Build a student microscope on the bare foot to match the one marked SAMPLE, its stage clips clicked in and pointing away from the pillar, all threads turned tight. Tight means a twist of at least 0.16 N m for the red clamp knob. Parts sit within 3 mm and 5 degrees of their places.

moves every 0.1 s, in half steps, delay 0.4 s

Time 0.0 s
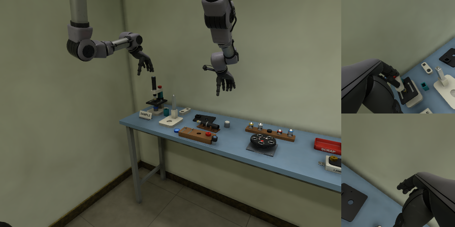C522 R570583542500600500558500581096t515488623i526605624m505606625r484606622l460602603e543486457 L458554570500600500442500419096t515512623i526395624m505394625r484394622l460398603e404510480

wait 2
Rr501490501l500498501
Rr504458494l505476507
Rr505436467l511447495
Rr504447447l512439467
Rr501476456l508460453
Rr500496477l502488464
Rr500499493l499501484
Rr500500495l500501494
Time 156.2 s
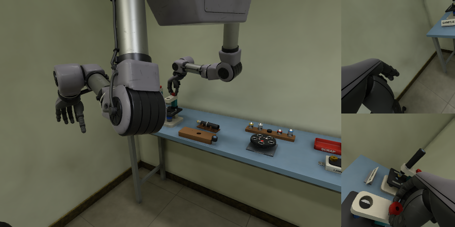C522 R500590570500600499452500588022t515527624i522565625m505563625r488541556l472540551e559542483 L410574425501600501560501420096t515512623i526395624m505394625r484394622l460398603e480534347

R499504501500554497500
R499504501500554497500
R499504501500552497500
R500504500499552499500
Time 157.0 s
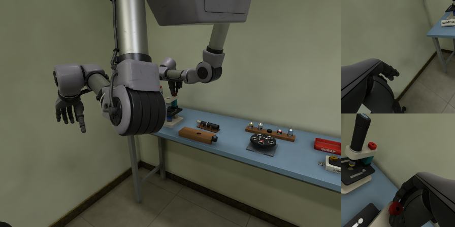C522 R500591570500600500547500588022t514527624i522564625m505564625r488543556l472540551e537540482 L410574425501600501560501420096t515512623i526395624m505394625r484394622l460398603e480534347

R501502499499552499500t508520494m500489496
R500502500499552499500
R500502500499550499500
R500502503499544499500t510521494
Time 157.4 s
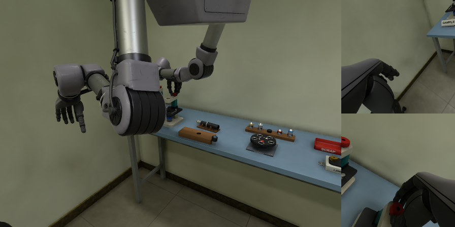C522 R500591571499600501574500568022t511527624i522564625m505564625r488543556l472540551e531538486 L410574425501600501560501420096t515512623i526395624m505394625r484394622l460398603e480534347

R500502500499530499500
hold
R501502499500504500500
hold
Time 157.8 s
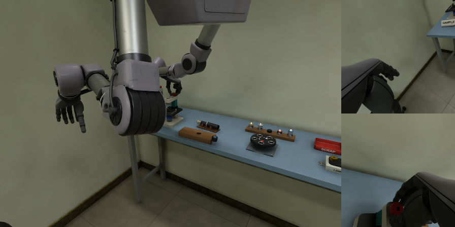C522 R500591571500600501593500537022t513527624i522564625m505564625r488543556l472540551e524533493 L410574426501600501560501420096t515512623i526395624m505394625r484394622l460398603e480534347

hold
R501498499t504511497i500497499m500494498
R501496499500496500500t499500500i500499500m500499500
R500496500500478500500t500499500i500501500m500501500
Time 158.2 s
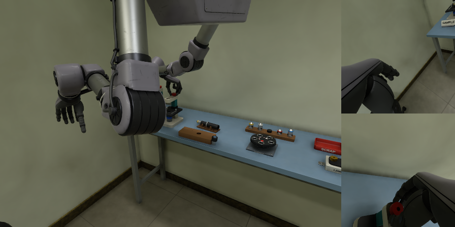C522 R500591571500600501596499528022t514527624i522563624m505564625r488543556l472540551e521531497 L410574425501600501560501420096t515512623i526395624m505394625r484394622l460398603e480534347

R500496500499458499500
R499498499499448499500t501500500i500501500m500501500
R499500499500448500500t502507499i500499500m500497499r500497510l501497509
R500500500501468501500t502522494i499491498m500489496r500498508l501497507
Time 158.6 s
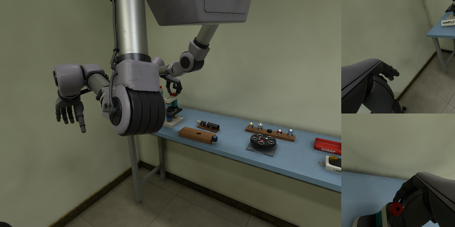C522 R500590571500600501595499531024t513525624i522564625m505565626r488543556l472540551e522531496 L410574425501600501560501420096t515512623i526395624m505394625r484394622l460398603e480534347

R500500500t504536486i499483494m500482492r500499504l500499504
R500500500500498500500t503539483i498481493m500481491r500500497l500500498
R500500500500502500500t502531488i499485495m500485493r500500497
R501502501500516500500t502534486i499483494m500483492r500500497l500500498
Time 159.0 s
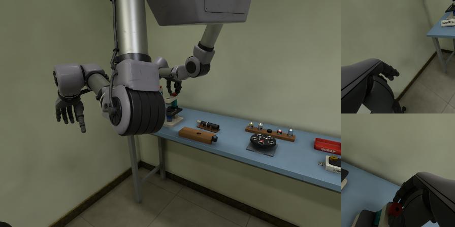C522 R500590570501600500578499563025t515526624i522566625m505565625r489541560l473538555e528536489 L410574425501600501560501420096t515512623i526395624m505394625r484394622l460398603e480534347

R503506500500530500500t503537483i499482493m500481491r500501497l500501498
R501506499500536500500t503535485i499483494m500482492l500501498
R503504497500538500500t505534486i499485495m500483492r500501497l500501498
R503504497499538499500m500482492r500501498l500501498
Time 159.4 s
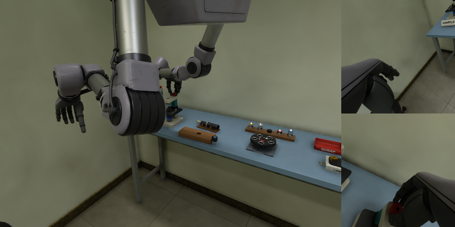C522 R500590571500600501578499563021t515528624i522564625m505564625r489540560l473538555e528537488 L410574425501600501560501420096t515512623i526395624m505394625r484394622l460398603e480534347

R503504497499534499500t508533486i499487495
R503504497499522501500t509531488i499488496m500483493r500501499
Rt510529489i499489496m500484493l500501499
R502504496t511528490i499490497
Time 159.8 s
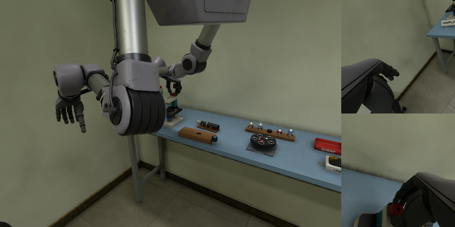C522 R500590571500600501592499540021t510528624i522562624m505565625r488542557l473539553e524533493 L410574426501600501560501420096t515512623i526395624m505394625r484394622l460398603e480534347

Rm500485494
Rt508521494i499493498m500489496
R502502496t502507499i500497499m500496499
R502500496499498499500t499500500i500500499m500501500
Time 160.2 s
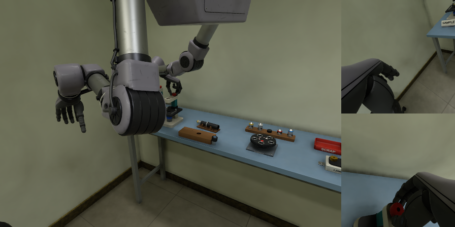C522 R500590571500600501596500528021t510528624i522562624m505565625r488543556l472540551e521531497 L410574426501600501560501420096t515512623i526395624m505394625r484394622l460398603e480534347

R502500496499478499500t499500500i500501500
R500500497500456500500t499500500m500501500
R500500497500446500500t499500499m500501500
R500500500500448500500t506503500i500502501m500498500r500497511l501497509
R499500501501466501500
Rt506518496i499493498m500492497r500498507l500498506
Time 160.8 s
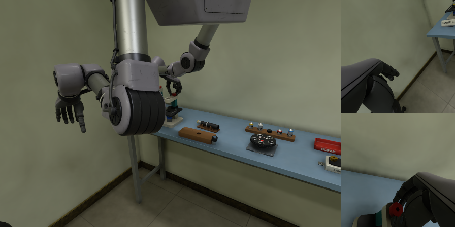C522 R500590571501600500592500538025t510526624i522565625m505566625r488543556l472540551e522532495 L410574426501600501560501420096t515512623i526395624m505394625r484394622l460398603e480534347

Rt505533488i499485495m500486494r500501499l500501499
R499500501500502500500t506544479i498479492m500480490r500500497l500500497
R500502503500516500500t506542480r500500497
R500502503500530500500r500500497l500500498
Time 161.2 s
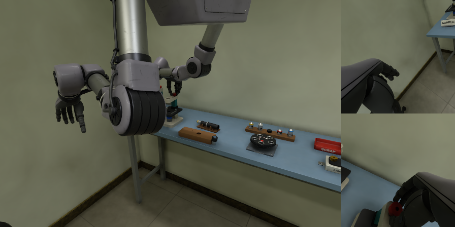C522 R500590570500600500577500564025t513526624i522567626m505565626r489540565l473537559e528537488 L410574425501600501560501420096t515512623i526395624m505394625r484394622l460398603e480534347

R501502501500536500500t508539482i498481493l500500498
R501504501500538500500t510537484i499483494m500482492r500500497l500500498
R501502501500538500500t511534486i499485495m500483493r500501497l500501498
R503502500500536500500t512532488i499487496m500485494l500501498
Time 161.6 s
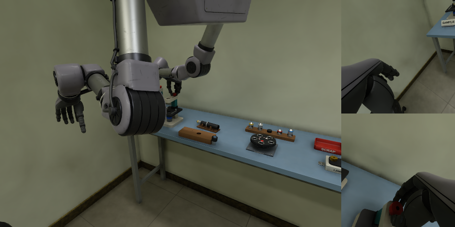C522 R500590570500600500581500558021t510529624i522564625m505565625r489540562l473537556e528536489 L410574425501600501560501420096t515512623i526395624m505394625r484394622l460398603e480534347

R503502500500524500500t513529489i499488496m500486494r500501498l500501498
Rt514527490i499489496m500487494r500501498l500501498
Rt513526492i499490497m500487495
Rt510526491r500501499l500501499
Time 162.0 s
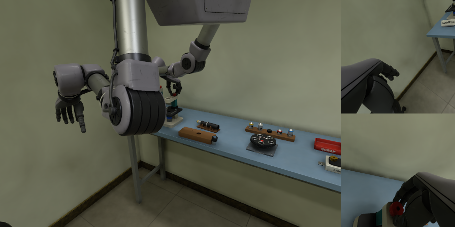C522 R500591571500600501595500531020t506529623i522564625m505564625r488541558l473538553e522532496 L410574425501600501560501420096t515512623i526395624m505394625r484394622l460398603e480534347

Rt507520494i499493498m500490496
R501500499t502507499i500498500m500497499
R501498499500498500500t499500500i500501500m500501500r500499501l500499501
R501496499500478500500
R500498500500456500500t500500499m500501500
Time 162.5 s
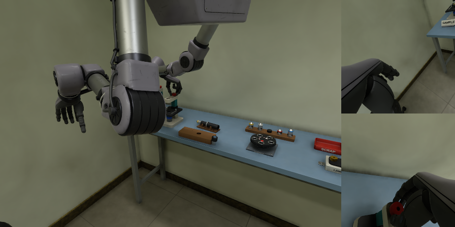C522 R500591571500600500596500528021t511528624i522564625m505565625r488542556l472540551e521531497 L410574426501600501560501420096t515512623i526395624m505394625r484394622l460398603e480534347

R500500500500446500500i500501500m500501500
R500500500500450500500t505510498i500498500m500497499r500499509l500499507
R500500500500468500500t506527493i499490498m500489496r500499507l500499505
Rt507540484i499482494m500482492r500500503l500500502
Rt506543480i498479492m500481491r500500497l500500498
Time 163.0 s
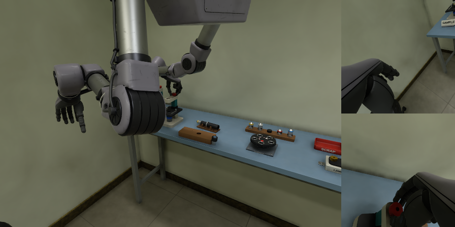C522 R500590571500600500588500548026t511525624i522565625m505566625r488541557l473539552e526535491 L410574425501600501560501420096t515512623i526395624m505394625r484394622l460398603e480534347

R501500501501504499500m500481491r500500497
R501502501501516499500t507540481r500500497l500500498
R501504501500530500500t507538483i498481493m500482492r500501497l500501498
R501504501500536500500t507536485i499483494m500483493l500501498
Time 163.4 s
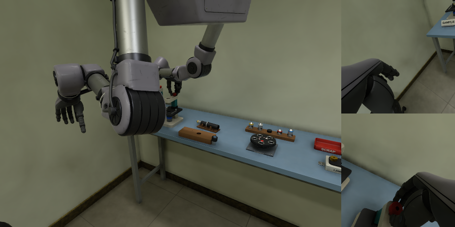C522 R500590570500600500577500564022t513528624i522565625m505565625r489541563l473538557e529537488 L410574425501600501560501420096t515512623i526395624m505394625r484394622l460398603e480534347

R503504500500538500500t509534486i499485494m500484493r500501498l500501498
R503504500500540500500t510531488i499487495m500485494r500501498l500501498
R503504500500538500500t511529489i499488496m500487494
R503504500500524500500t512527491i499489497m500487495r500501499l500501499
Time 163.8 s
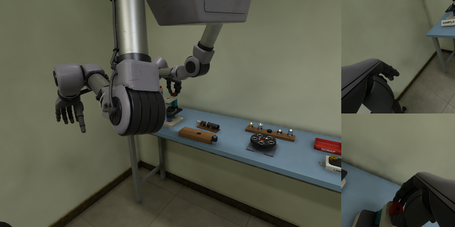C522 R500590570500600500583499555021t510529624i522564625m505565625r488541559l473538554e526535490 L410574425501600501560501420096t515512623i526395624m505394625r484394622l460398603e480533347

Rm500487495
R503502497
hold
Rt507521494i499492498m500490497
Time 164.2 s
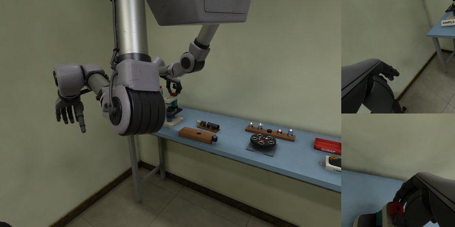C522 R500590571500600501595500532020t507529624i522564624m505565625r488542556l472539551e522532496 L410574425501600501560501420096t515512623i526395624m505394625r484394622l460398603e480534347

R503500497t502507498i500497499m500497499
R503498497500500500500t499500500i500501500m500501500
R501498499500480500500t500499500
R501498499500458500500i500501500m500501500
R501500499499448499500t500500499m500501500
R499500499500450500500t505503500i500501500m500498500r500497510l501497508
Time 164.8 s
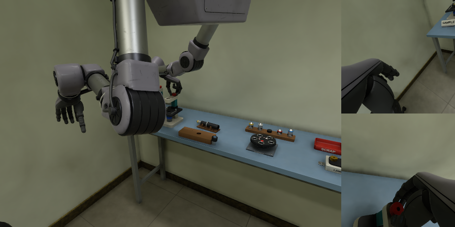C522 R500590571500600501596500529022t510528624i522564625m505566625r488543556l472540551e521531496 L410574426501600501560501420096t515512623i526395624m505394625r484394622l460398603e480534347

R500500500500468500500m500495500
R500500500t504501500i500501500
Rt502509498i500497499m500497498l500500502
Rt503526492i499489497m500491495r500501498l500501499
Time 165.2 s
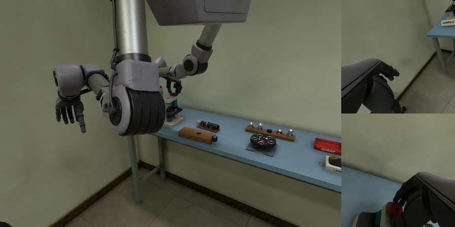C522 R500590571501600500582499557026t510525624i522566625m505567625r488543556l472540551e528536489 L410574425501600501560501420096t515512623i526395624m505394625r484394622l460398603e480534347

Rt505540483i499482494m500484492r500500497l500500497
R500500503501504501500t506542480i498480493m500481491
R501502501501516501500i498480493m500480491r500500497l500500498
R501504501500530500500r500500497l500500498
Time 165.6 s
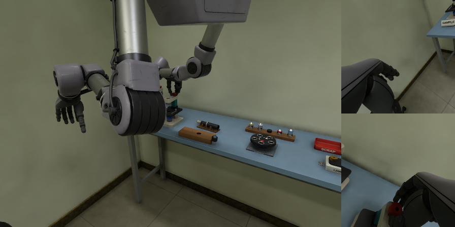C522 R500590570501600500576499564025t514525624i522566625m505564626r489540566l473537559e529537488 L410574425501600501560501420096t515512623i526395624m505394625r484394622l460398603e480534347

R501504501500536500500t508539481m500481491l500500498
R501504501500538500500t509537483i499482494r500500497l500500498
R503504500499538499500t510534485i499484494m500483492l500501498
R503504500499536499500t512532487i499486495m500484493r500501497l500501498
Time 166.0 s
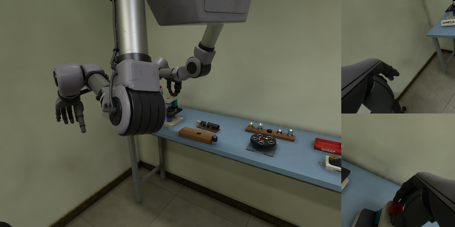C522 R500590570500600500580500560021t511529624i522565625m505565625r489540563l473537556e528536489 L410574425501600501560501420096t515512623i526395624m505394625r484394622l460398603e480534347

R503502500500522500500t513530489i499487496m500485494
Rt514529489i499488496m500486494r500501498l500501498
R501502499500504500500t513528490i499489497r500501499
Rt510528490m500486494r500501499l500501499
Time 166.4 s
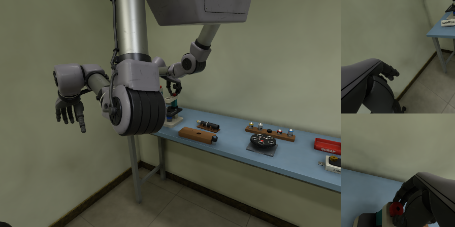C522 R500590571501600500594499534020t506529623i522564624m505565625r489540559l473538553e522531496 L410574425501600501560501420096t515512623i526395624m505394625r484394622l460398603e480534347

Rr500502499l500501499
hold
R503500497
R501498499t507521493i499492497m500490496
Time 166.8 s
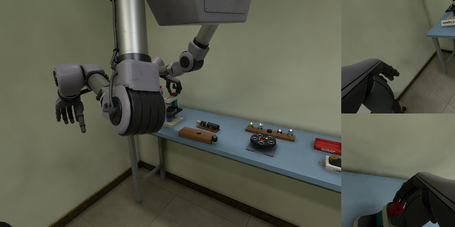C522 R500590571500600501596499528021t511528624i522563624m505565625r488541557l473539551e521531496 L410574425501600501560501420096t515512623i526395624m505394625r484394622l460398603e480534347

Rt502507498i500497499m500496499
Rt500499500i500501500m500501500
hold
Ri500501500m500501500
Rt501500500i500501500m500501500
Rt500498500i500503500m500503500
Rt501493500i501507500m500506500r500498503l500499503
